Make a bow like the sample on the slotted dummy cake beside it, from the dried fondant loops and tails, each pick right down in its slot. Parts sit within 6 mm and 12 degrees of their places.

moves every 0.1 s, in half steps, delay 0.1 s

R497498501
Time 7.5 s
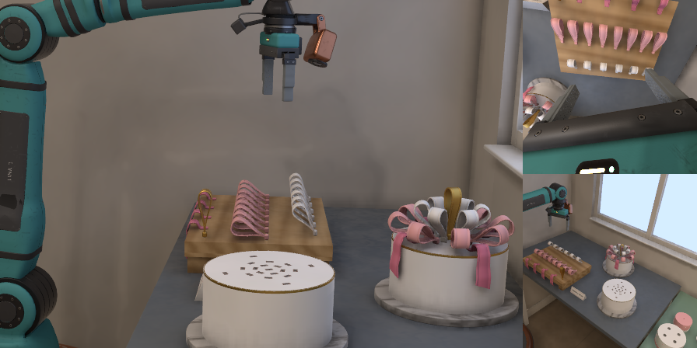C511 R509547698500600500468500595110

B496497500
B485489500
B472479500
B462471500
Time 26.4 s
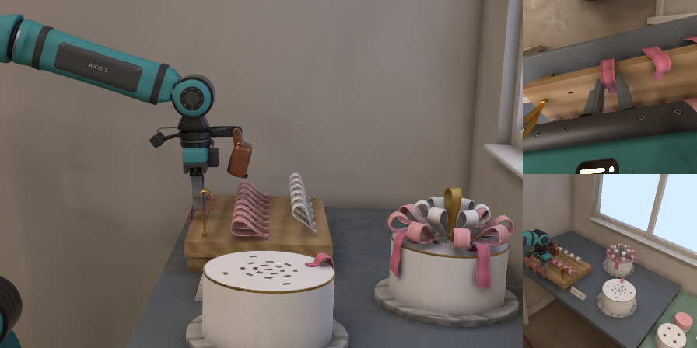C511 R470602693506600500501500600020

R498372490500514500497
R505362468500526500500
R514362435500538502500
R525378400500544502500
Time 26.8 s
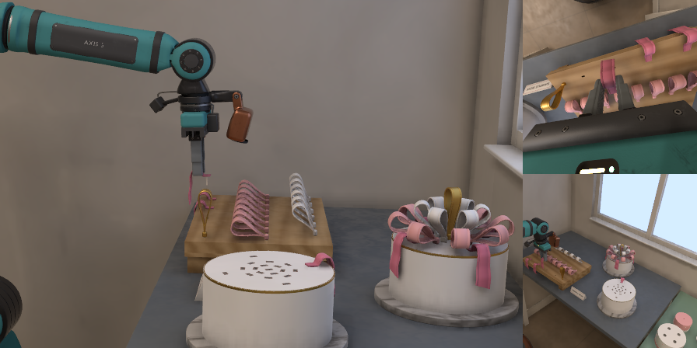C511 R471581689506600499513500599020

R534402369501548504500
R538428350500548502500
R540450338501550502500
R541468332501550502500
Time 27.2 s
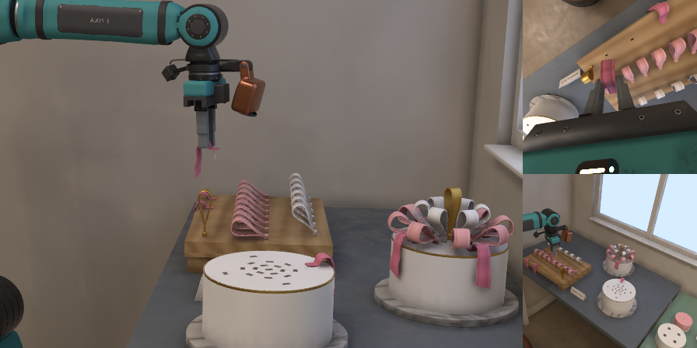C511 R477568667504600499538500592020

R543480331501550502500
R544490328501548502500
R543496329499548503500
R543502328499548503500
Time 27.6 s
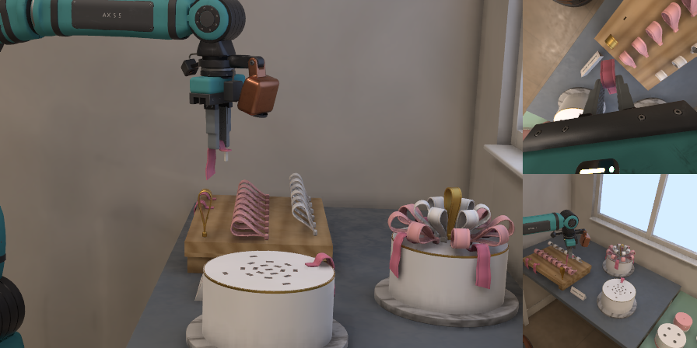C511 R485565637502600499564499577020

R544506329500548503500
R543512330501548501500
R545518331501548501500
R541528338502548501500
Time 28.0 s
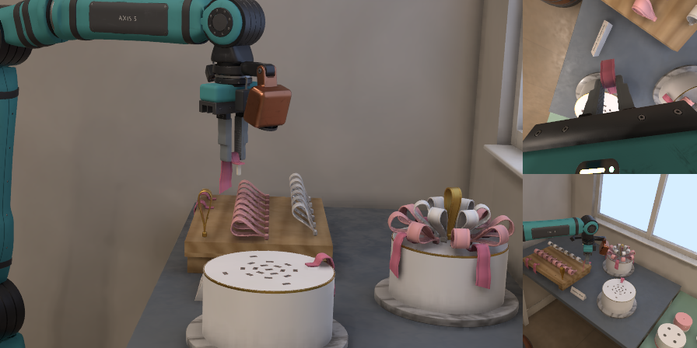C511 R492567610501600500582499557020

R539538350499546502500
R532548378499540502500
R521554413499532502500
R511548450500522500500
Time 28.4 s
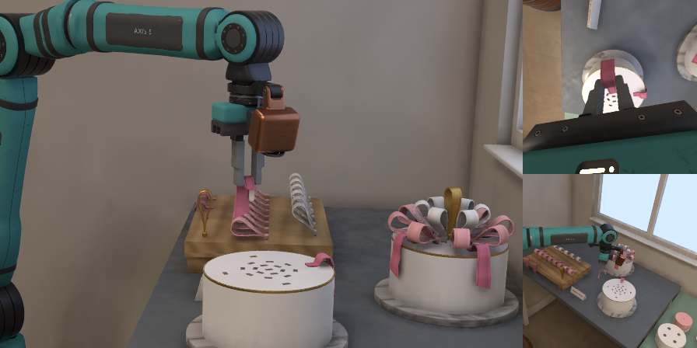C511 R497573592500600500592500540020

hold
hold
hold
hold
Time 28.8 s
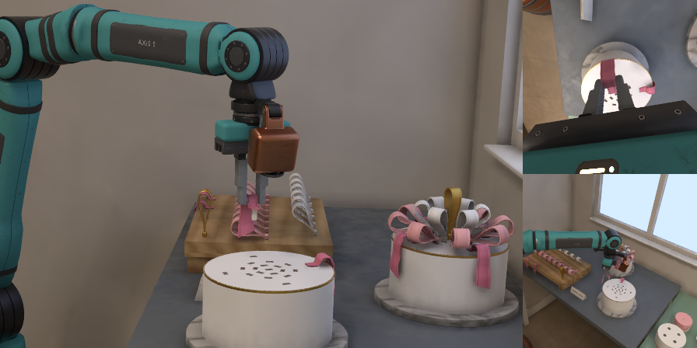C511 R498577589500600500594500535020

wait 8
R497496503
hold
hold
R497520501
R497544501
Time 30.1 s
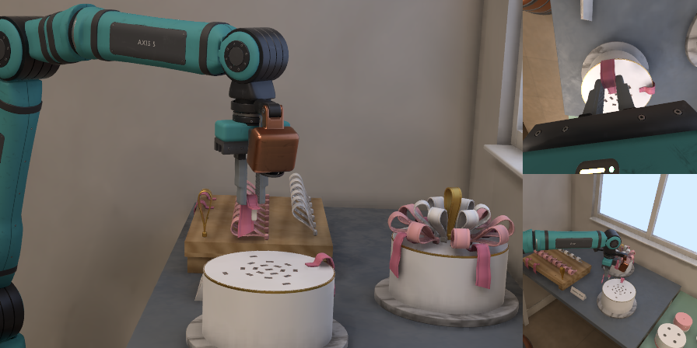C511 R498577589500600500594500535020

R497566501
R497570501
R497560501
R497548503
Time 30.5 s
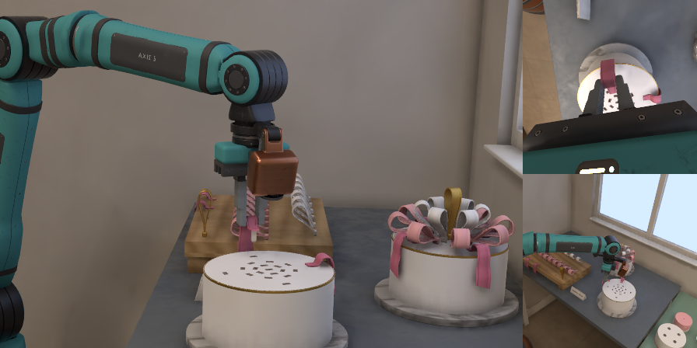C511 R498590589500600500594500535020

R497534503
R497530501
R497526501
R497526501
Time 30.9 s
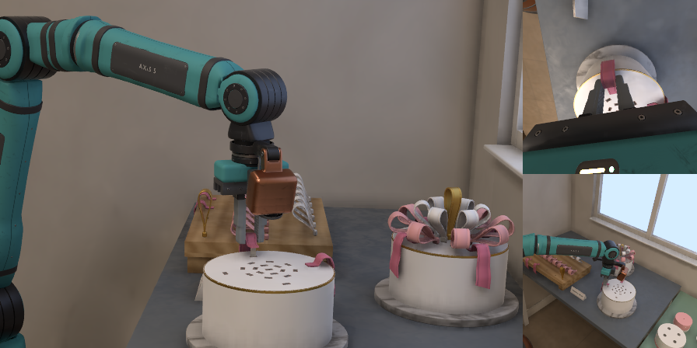C511 R498594589500600500594500535020

R497518501
hold
hold
hold
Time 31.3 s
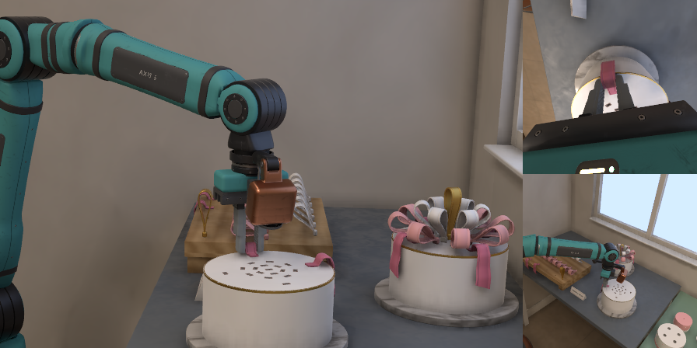C511 R498597589500600500594500535020

R497496501500500500513
hold
hold
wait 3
R497474501500498500500
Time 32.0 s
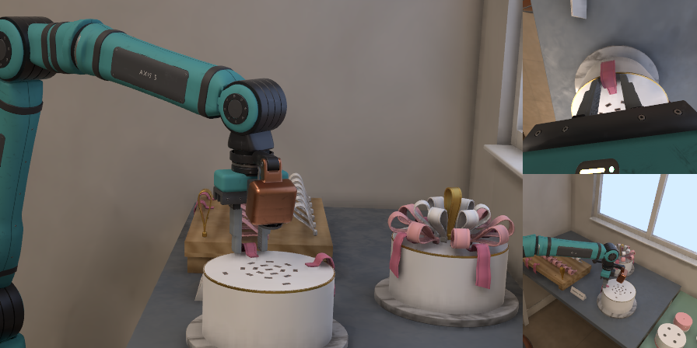C511 R498597589500600500594500535033

R495450507500496500500
R489426534498486499500
R482418570498476499500
R473430612498466499500
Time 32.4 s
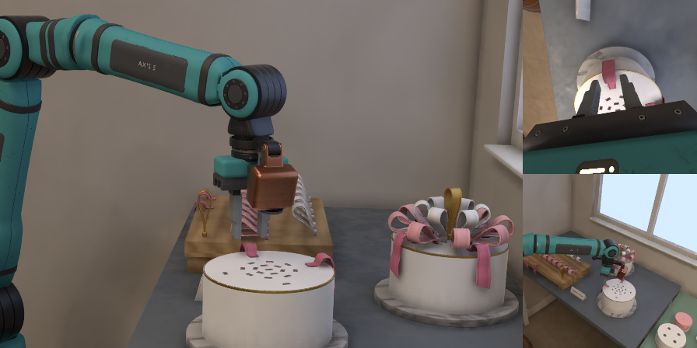C511 R496586595500600500591500542033

R468450641498462499500
R464472657498458499500
R462486663498458499500
R461492666499458497500
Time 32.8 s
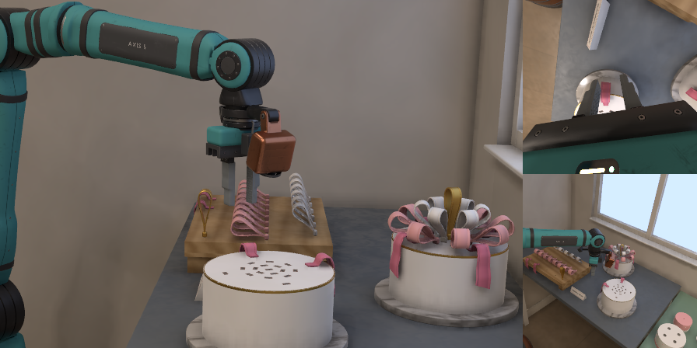C511 R492582616501600498580500560033

R461496667500458497500
R461498668500458497500
R461498667499458499500
R461500666499458499500
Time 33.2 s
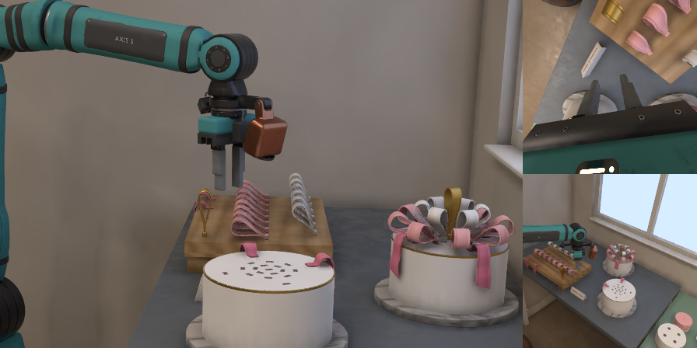C511 R486582643502600498564500577033

R461500666502458499500
R463502667502458499500
R462506668502458499500
R462510667501458497500
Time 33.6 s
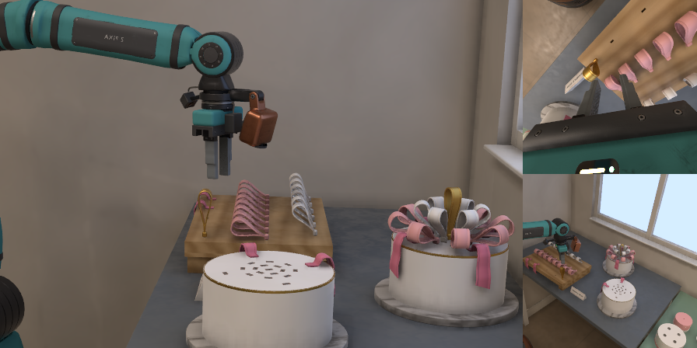C511 R480582670503600498545501589033

R462516666501458497500
R463524664501458497500
R465534662501458497500
R468550647501460498500
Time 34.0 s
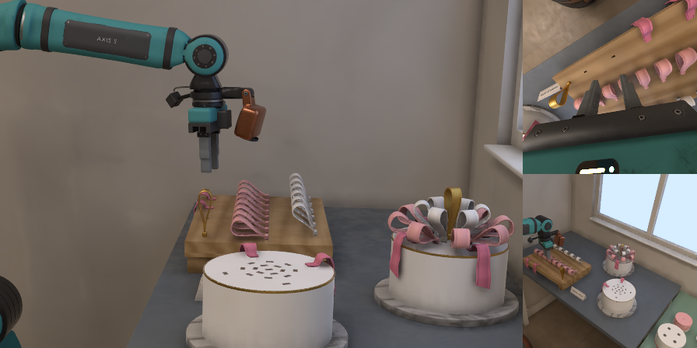C511 R475586696505600498522501597033

R472562626502462500500
R479566589502470500500
R486560556502478500500
R494542527
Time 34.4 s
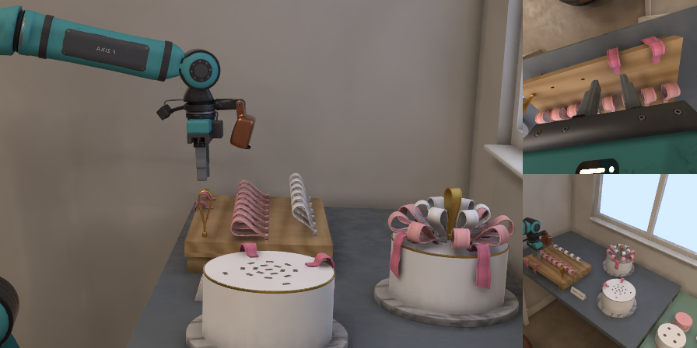C511 R471596713506600499504501600033

R496522510502494500500
hold
hold
hold
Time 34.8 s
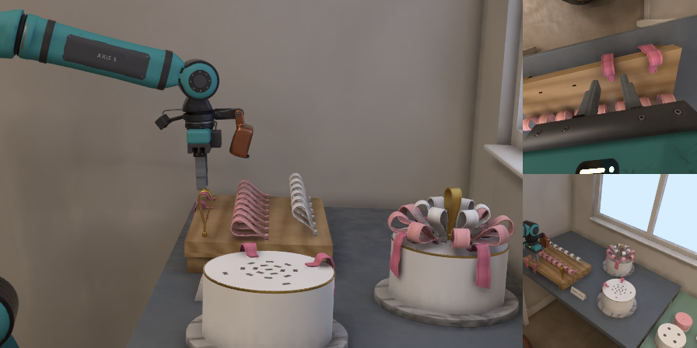C511 R471599714506600500501500600033

R500498500
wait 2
R500498498
R500498498
hold
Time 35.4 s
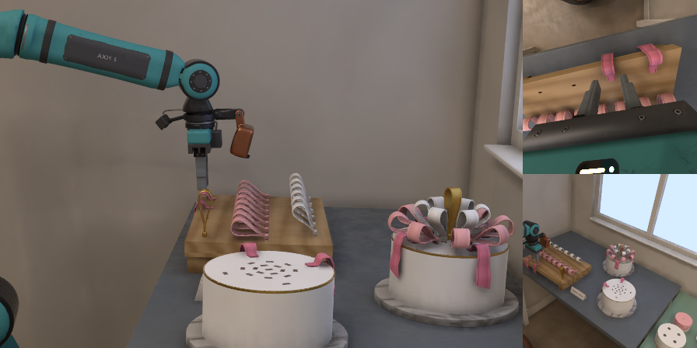C511 R471599714506600500501500600033

hold
hold
R498524500
R498548500
R498562500
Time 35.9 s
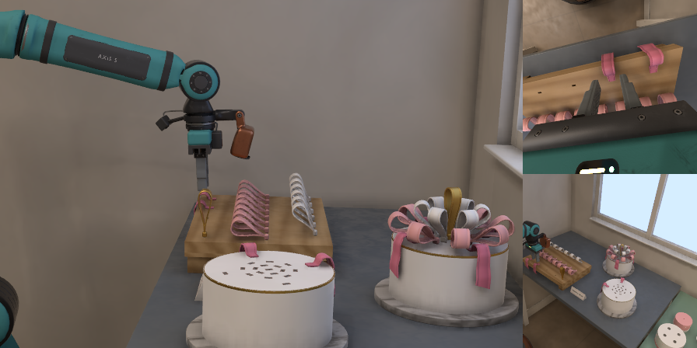C511 R471602714506600500501500600033

R498556500
R498536500
hold
hold
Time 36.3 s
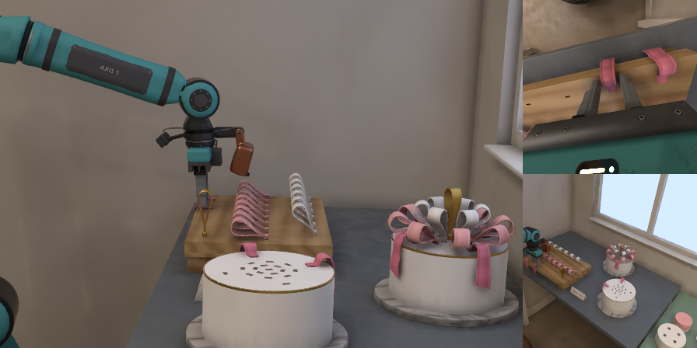C511 R471609714505600500501500600033

hold
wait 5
R498498498500500498497
hold
R498498498500500500497
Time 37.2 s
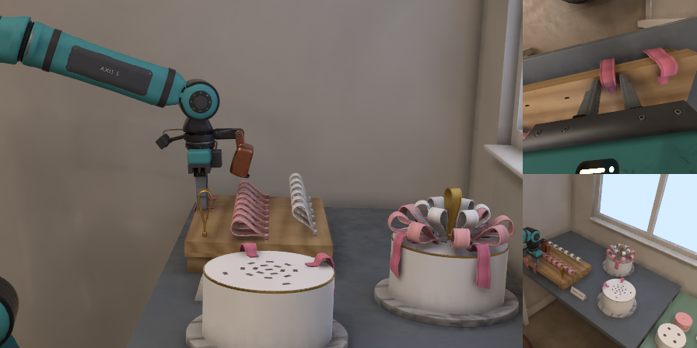C511 R471610714506600500501500600030

hold
R498498500500500500497
hold
R498496500500500500497
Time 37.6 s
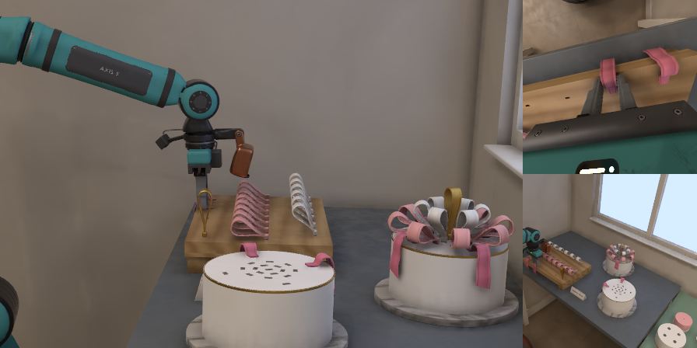C511 R471610714506600500501500600024

hold
R498498500500500500497
hold
R496486500500500500497
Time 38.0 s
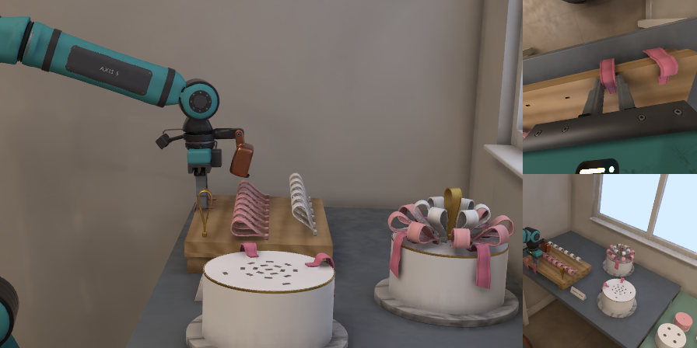C511 R471610714506600500502500600021

R496462500500500500497
R494436500500500500497
R494414500
R494394494500498500497
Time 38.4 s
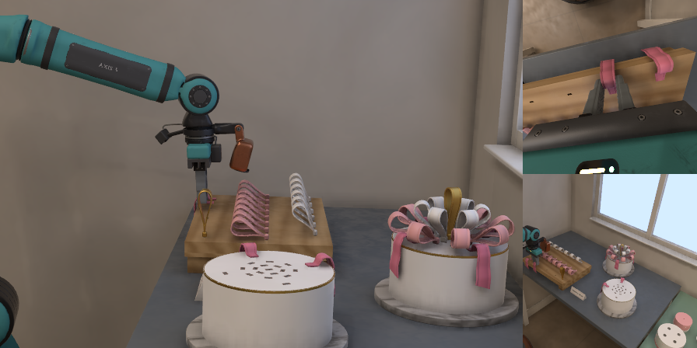C511 R470604714506600500502500600020

R496374484500496500500
R499368458500494500500
R505374420500492502500
R510396384500490502500
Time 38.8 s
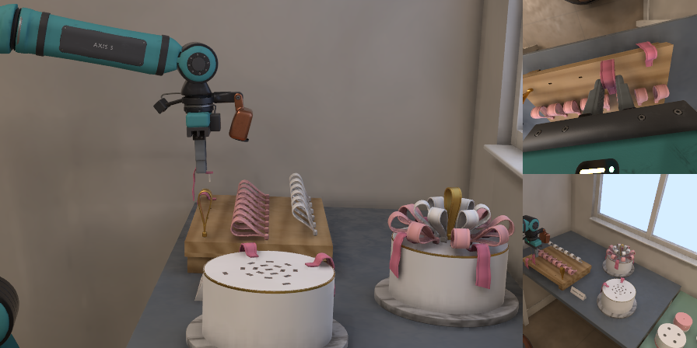C511 R470582709506600500499500600020

R514420356500488502500
R514444340500488502500
R513460330498488502500
R515474327498490502500
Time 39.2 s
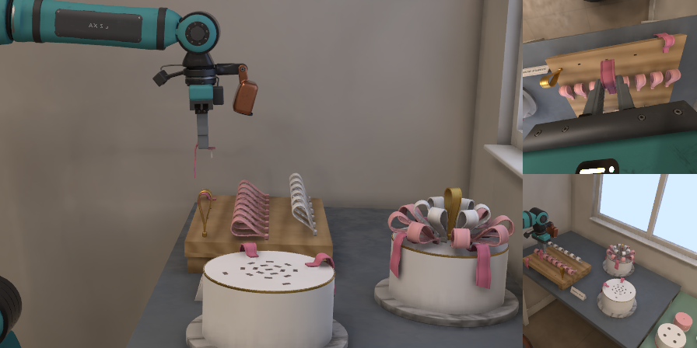C511 R473572688505600501493499600020

R514484325498490502500
R514490325498490502500
R515496323498488502500
R515498325498488502500
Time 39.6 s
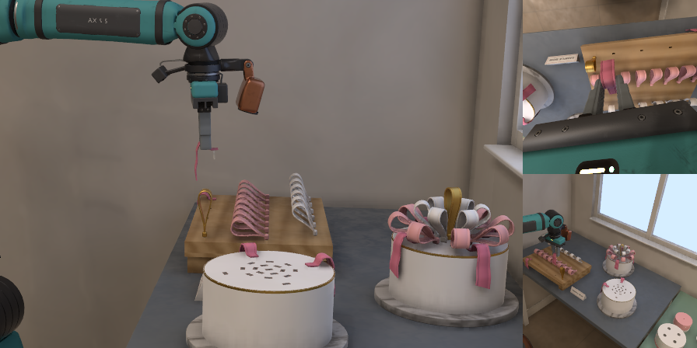C511 R475569661504600501487499599020

R516502325498488502500
R515502324498490502500
R516502324498490502500
R515502324498488502500
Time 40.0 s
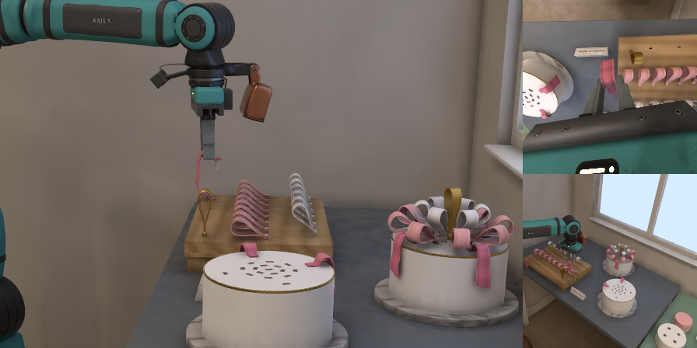C511 R478569633503600501481499598020

R515500324498488502500
R514500325498488502500
R515502325498490501500
R513506326497490503500
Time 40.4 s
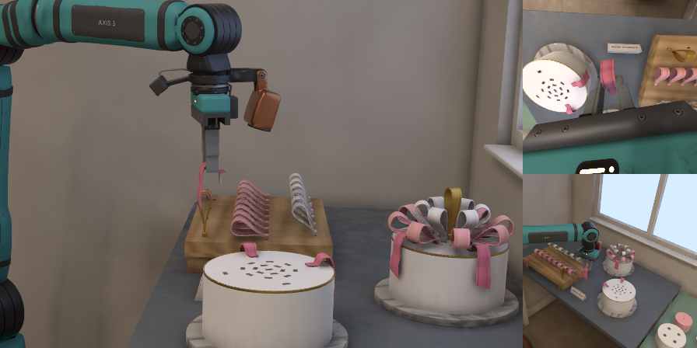C511 R481569605502600501475499597020

R516510326497488503500
R515516332498488501500
R514524341498490501500
R511532369497492501500
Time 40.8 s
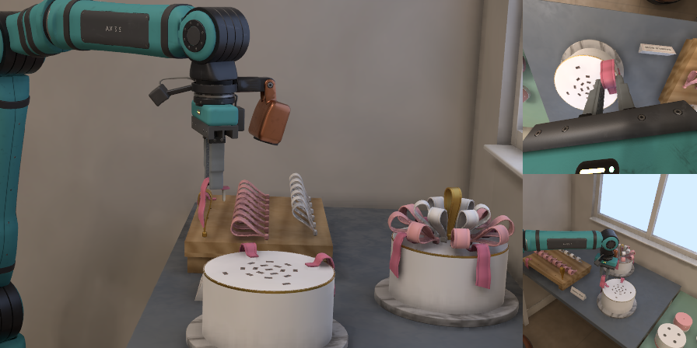C511 R484570577501600501469500595020

R507540405497494501500
R503536444
R499522474
R497508490500498500500
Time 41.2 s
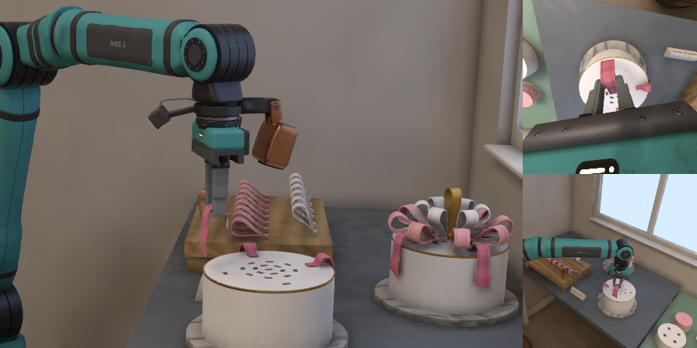C511 R485577562500600500466500594020

hold
hold
hold
hold
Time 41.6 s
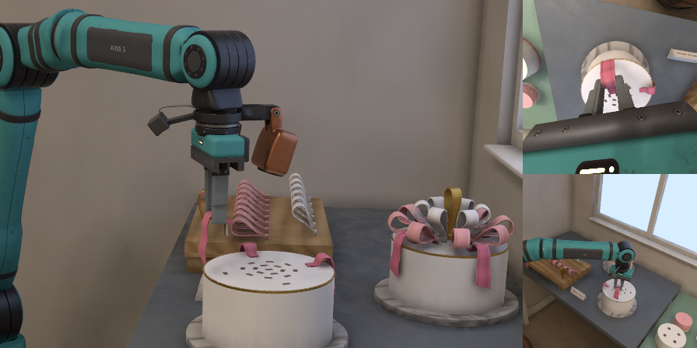C511 R485577561500600500465500594020

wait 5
R497496503
hold
hold
R497520501
R497544501
R497566501
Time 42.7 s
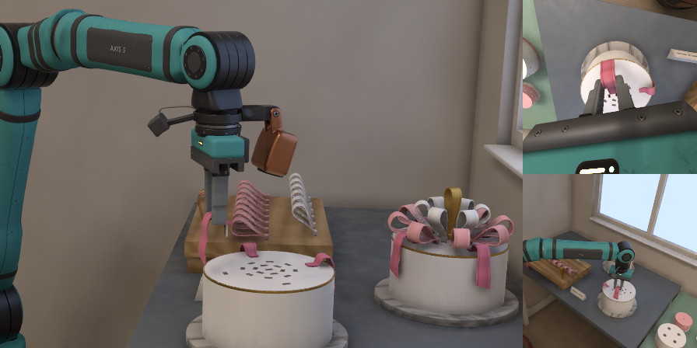C511 R485582561500600500465500594020

R497570501
R497560501
R497546501
R497536501
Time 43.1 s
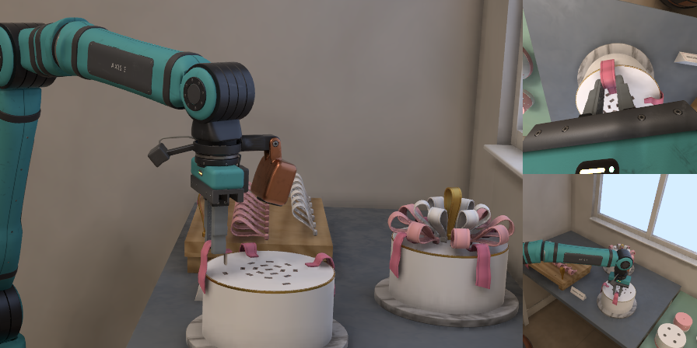C511 R485591561500600500465500594020

R497528501
R497528501
R497524501
R497516501
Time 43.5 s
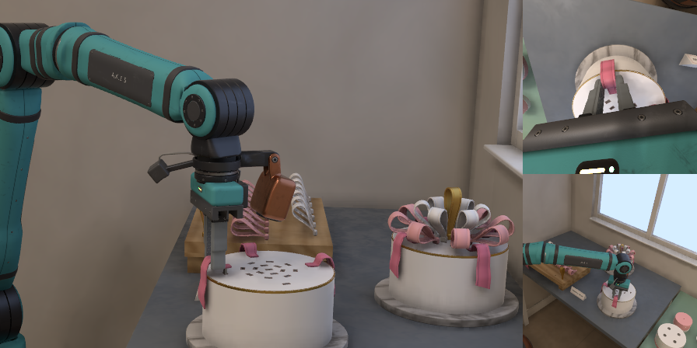C511 R485596561500600500465500594020

hold
hold
R497498501
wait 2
R497498501498500499513
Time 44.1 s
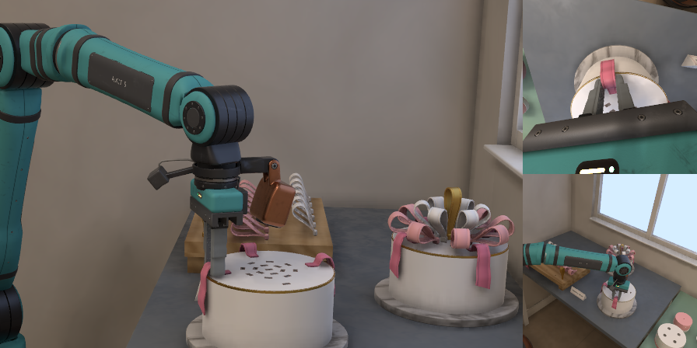C511 R485597561500600500465500594020

hold
hold
R497496501500500500500
hold
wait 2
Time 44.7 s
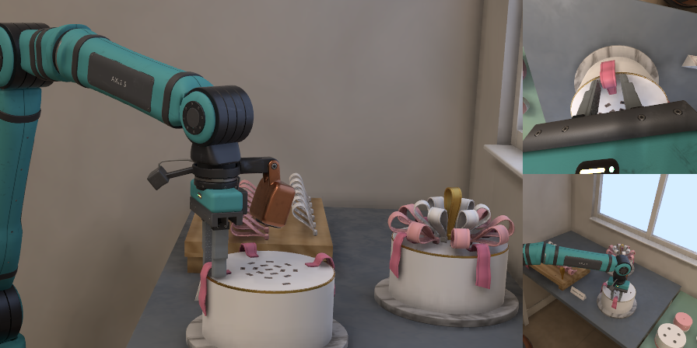C511 R485597561500600500465500594033

R497472501
R499444504
R495410524500502500500
R494396551501504498500
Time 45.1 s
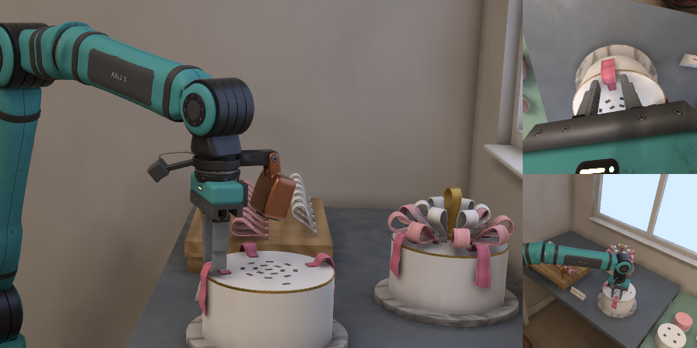C511 R485591562500600500465500594033

R490412596501506498500
R486440636501508498500
R484470664501510498500
R482486676501510498500
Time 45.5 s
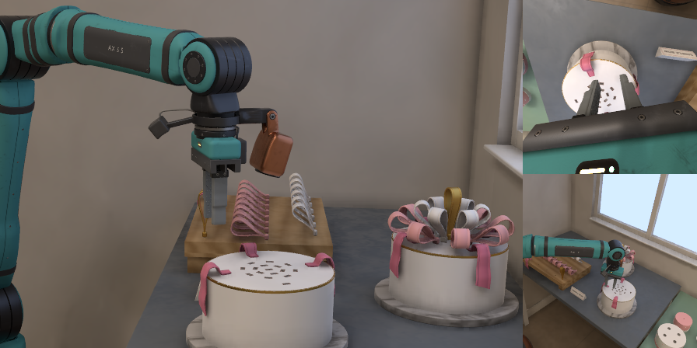C511 R483579584501600500470500595033

R482494677501512498500
R482496679501510498500
R483498678502510499500
R483498680502510499500
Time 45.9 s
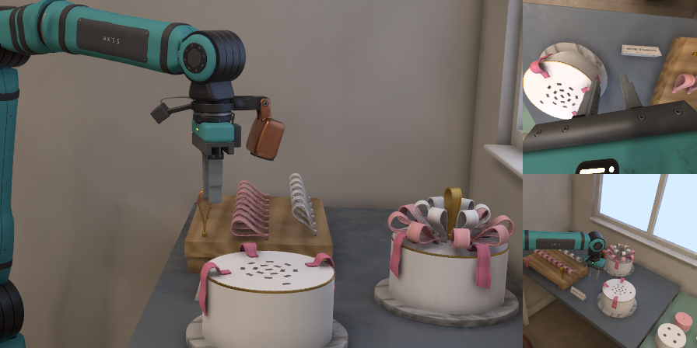C511 R481579609502600500474501597033

R483498680502510499500
R484498679500510498500
R483496679500510498500
R483498679503510497500
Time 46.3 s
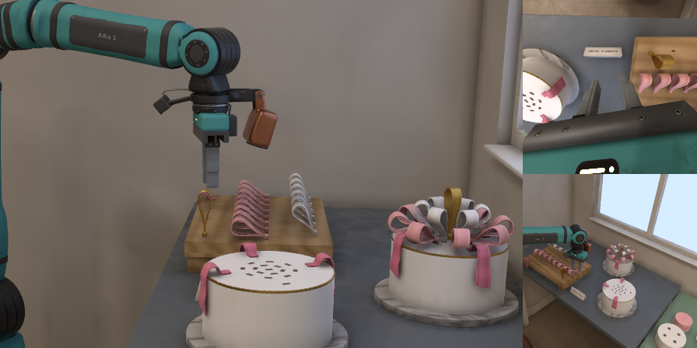C511 R479579637502600499480501598033

R483498680503512496500
R484500680503512496500
R483502680502510498500
R482504679502510498500
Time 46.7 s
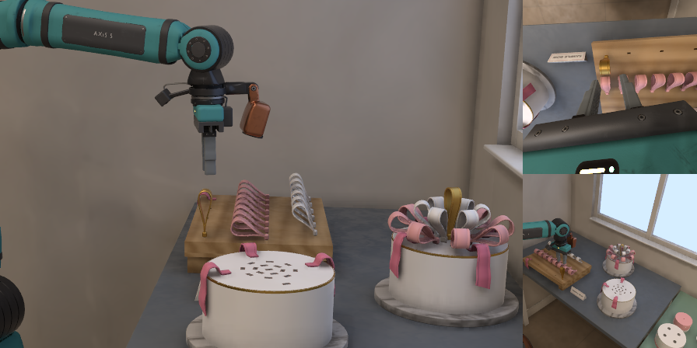C511 R476579666504600499486501599033

R483508679502510498500
R485510680502510498500
R486516680502510498500
R486520680502510498500
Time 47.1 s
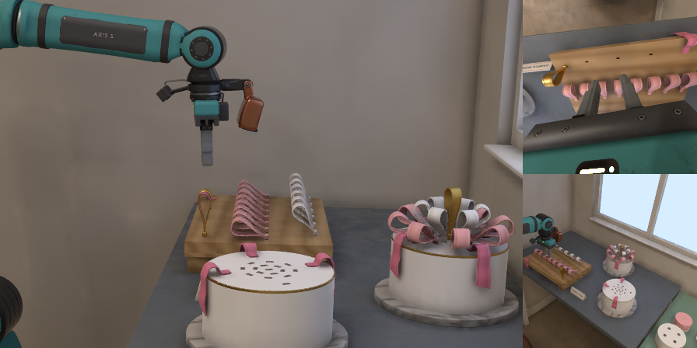C511 R474581694504600499492501600033

R485530677502510498500
R484538673502510498500
R485554657502510498500
R488566638502510498500
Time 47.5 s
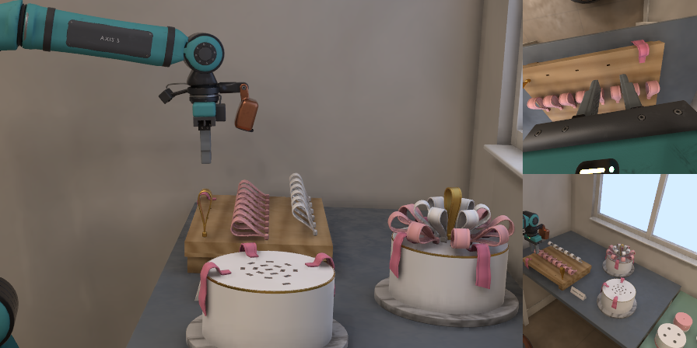C511 R472587722505600499497501600033

R491570600502508498500
R495566562
R498546530
R498524512502502500500
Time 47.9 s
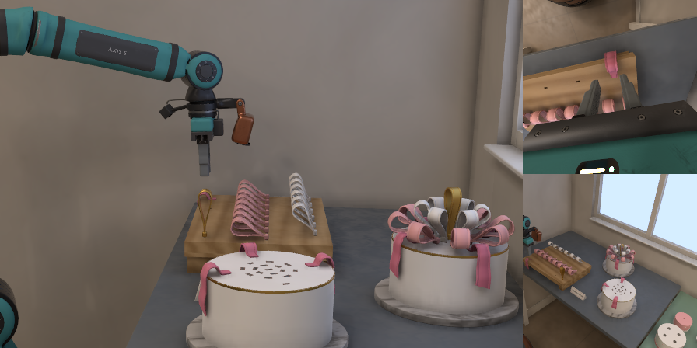C511 R471598735506600499501501600033

hold
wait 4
R500498498
R500498496
hold
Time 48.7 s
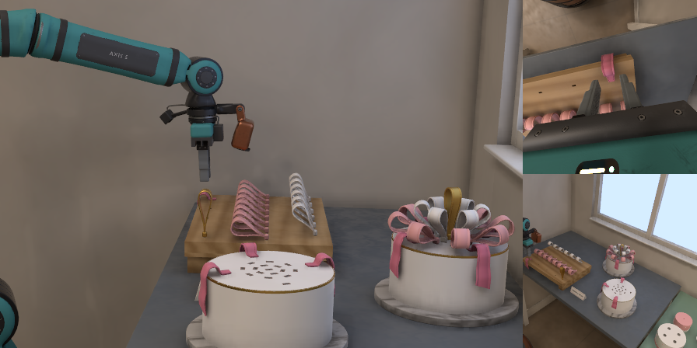C511 R471599735506600499501501600033

R500498498
hold
hold
R498524498
R498546498
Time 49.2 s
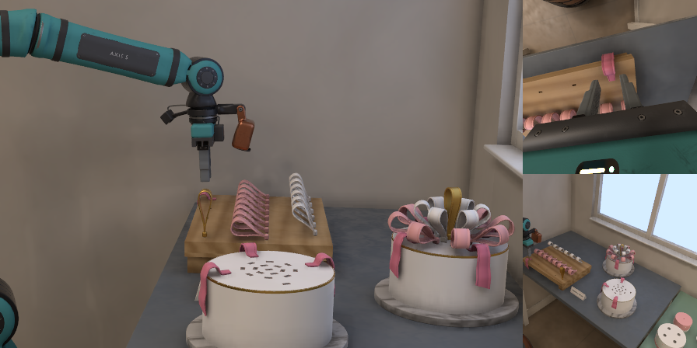C511 R471599735506600499501500600033

R500562498
R500556500
R498536500
hold
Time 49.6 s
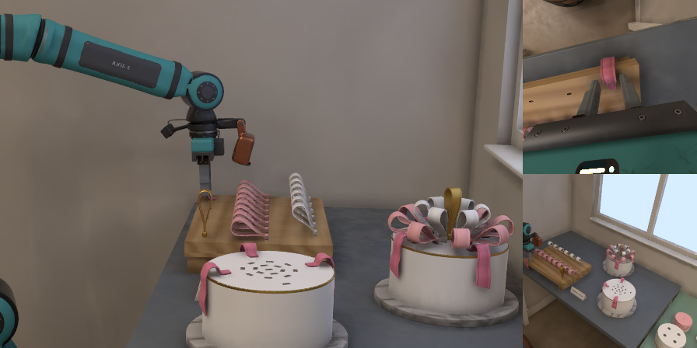C511 R471609735506600499501501600033

R498504500
hold
hold
R498498498500500500497
R498498498
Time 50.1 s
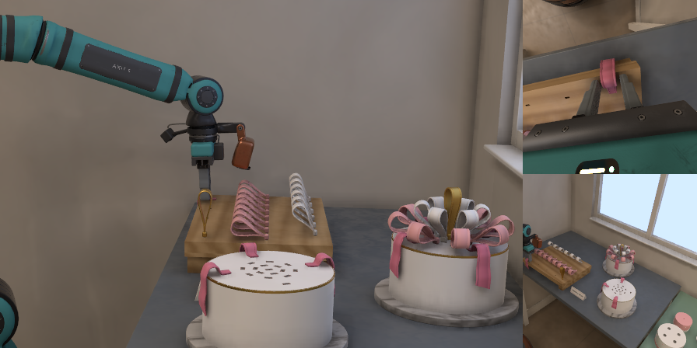C511 R471609735506600499501501600030

R498498498500500500497
hold
R498498500502500500497
hold
